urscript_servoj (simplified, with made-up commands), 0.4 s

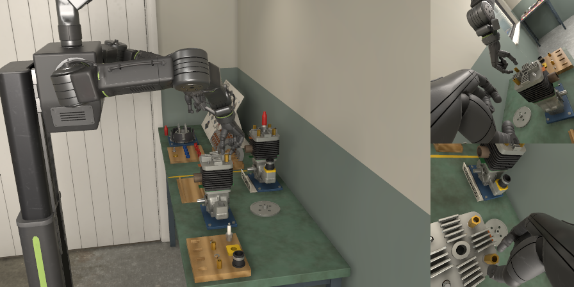R joints 101 20 -121 95 81 -50 54, 516 -27 248, -26 -13 -96, 86 42 -30, 11, tips 12 22 104, 13 56 105, 6 36 60, -8 33 53, -18 33 47. L joints 79 80 -93 114 129 -37 -61, 447 228 313, 12 -29 -95, -35 88 -31, 18, tips 14 -18 90, 14 -60 91, 5 -36 62, -8 -34 55, -18 -32 50. Torso joints 856. Base. Camera 230 -1392 776, 17 93 -34, 98 -18 -2
right: servoj([1.7562, 0.3499, -2.1037, 1.6524, 1.4093, -0.8645, 0.9353])
right: rq_move(219)
right: set_thumb([0.012, 0.022, 0.104])
right: set_index([0.013, 0.056, 0.105])
right: set_middle([0.006, 0.036, 0.060])
right: set_ring([-0.008, 0.033, 0.053])
right: set_little([-0.018, 0.033, 0.047])
left: servoj([1.3770, 1.3902, -1.6278, 1.9874, 2.2563, -0.6545, -1.0668])
left: rq_move(198)
left: set_thumb([0.014, -0.018, 0.090])
left: set_index([0.014, -0.060, 0.091])
left: set_middle([0.005, -0.036, 0.062])
left: set_ring([-0.008, -0.034, 0.055])
left: set_little([-0.018, -0.032, 0.050])
set_torso([0.856])
set_base([0.000, 0.000, 0.0000])

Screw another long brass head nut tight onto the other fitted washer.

right: servoj([1.5933, 0.3978, -1.8945, 1.4780, 1.8276, -0.9276, -0.5365])
right: rq_move(221)
right: set_middle([0.006, 0.036, 0.062])
right: set_ring([-0.008, 0.033, 0.054])
right: set_little([-0.018, 0.033, 0.049])
left: servoj([1.3778, 1.3906, -1.6276, 1.9878, 2.2561, -0.6552, -1.0658])
left: rq_move(197)
left: set_middle([0.005, -0.037, 0.062])
left: set_little([-0.017, -0.033, 0.050])
set_base([0.000, 0.000, 0.0001])
